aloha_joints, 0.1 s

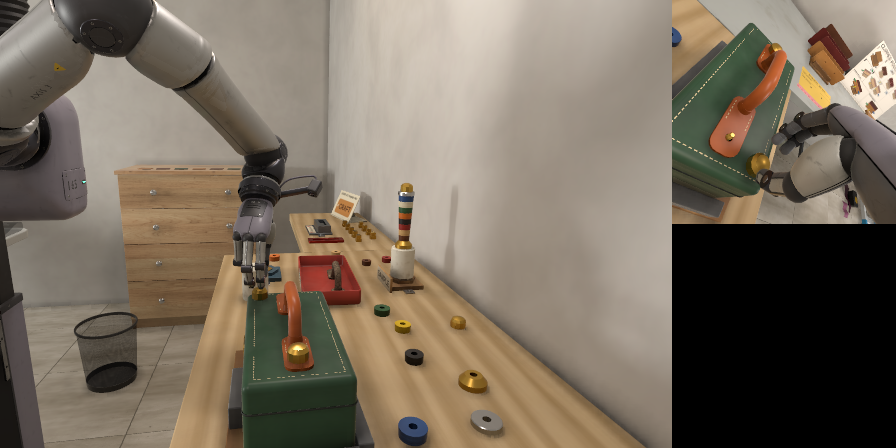R joints 125 30 40 106 103 91 -17, 440 -189 958, 0 1 -100, -24 -97 0, 27, tips 13 21 104, 20 61 105, 5 60 105, -8 34 55. Torso joints 793. Base. Camera 451 -782 1168, 17 96 -21, 99 -17 2
[2.173, 0.518, 0.706, 1.856, 1.797, 1.582, -0.297, 0.34, 0.013, 0.021, 0.104, 0.020, 0.061, 0.105, 0.005, 0.060, 0.105, -0.008, 0.034, 0.055, 0.793, 0.000, 0.000, 0.000]

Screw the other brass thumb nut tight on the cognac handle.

[2.136, 0.506, 0.695, 1.850, 1.778, 1.552, -0.276, 0.20, 0.014, 0.031, 0.102, 0.020, 0.056, 0.104, 0.005, 0.055, 0.104, -0.008, 0.034, 0.053, 0.793, 0.000, 0.000, 0.000]
